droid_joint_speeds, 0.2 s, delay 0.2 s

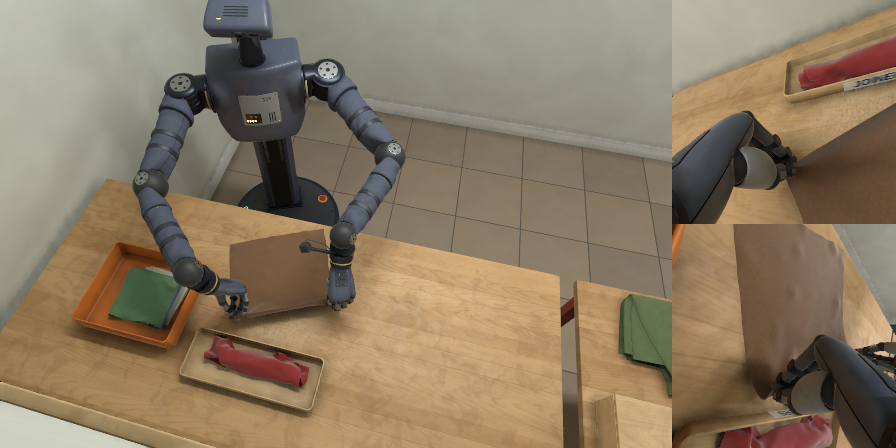R joints 80 21 -78 47 100 -75 -116, 703 -138 57, 52 0 -85, -57 75 -35, 0, tips 14 40 125, 21 48 125, 3 49 126, -13 47 121, -28 49 109. L joints 75 30 -77 71 57 -55 48, 716 140 57, 2 -20 -98, -100 1 -2, 0, tips 14 -40 125, 22 -51 126, 4 -49 126, -13 -47 122, -27 -49 109. Torso joints 615. Base. Camera 1180 106 1219, -53 6 -85, 14 99 -1

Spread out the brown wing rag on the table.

[-0.01, -0.14, 0.02, -0.31, 0.01, -0.01, -0.18, 1.00, 0.000, 0.000, 0.000, 0.000, 0.000, 0.000, 0.000, 0.000, 0.000, 0.000, 0.000, 0.000, 0.000, 0.000, 0.000, -0.02, -0.10, 0.00, -0.19, 0.02, 0.06, -0.07, 1.00, 0.000, 0.000, 0.000, 0.000, 0.000, 0.000, 0.000, 0.000, 0.000, 0.000, 0.000, 0.000, 0.000, 0.000, 0.000, 0.000, 0.000, 0.000, 0.00]
